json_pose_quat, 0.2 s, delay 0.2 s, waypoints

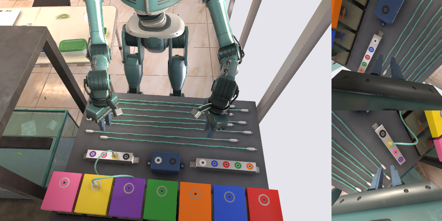R 564 -125 148, 23 -8 -97, 87 -43 24, 22. L 564 258 149, 18 -7 -98, -95 -27 -16, 22. Base. Camera 945 133 881, -53 -4 -85, -7 100 -1
{"right": {"position": [0.564, -0.125, 0.148], "rotation": [0.096, 0.842, 0.526, 0.075], "gripper": 0.022}, "left": {"position": [0.564, 0.258, 0.149], "rotation": [0.028, -0.790, 0.605, -0.094], "gripper": 0.022}, "base": [0.000, 0.000, 0.000]}

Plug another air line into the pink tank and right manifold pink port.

{"right": {"position": [0.556, -0.125, 0.126], "rotation": [0.119, 0.818, 0.562, 0.016]}, "left": {"position": [0.563, 0.310, 0.145], "rotation": [0.060, -0.778, 0.624, -0.041]}}
